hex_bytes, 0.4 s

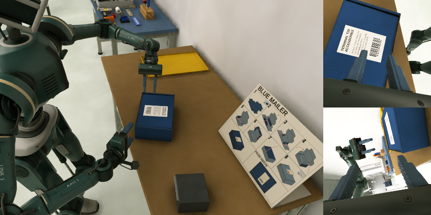R -90 759 713, 35 9 93, -3 100 -9, 70. L -24 747 983, -2 79 -61, -100 0 3, 35. Base. Camera 1763, 3 66 75, 100 -4 0

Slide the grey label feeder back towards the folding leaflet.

8008008008008008005D978C7EF50D83C84C7B05E0800800800
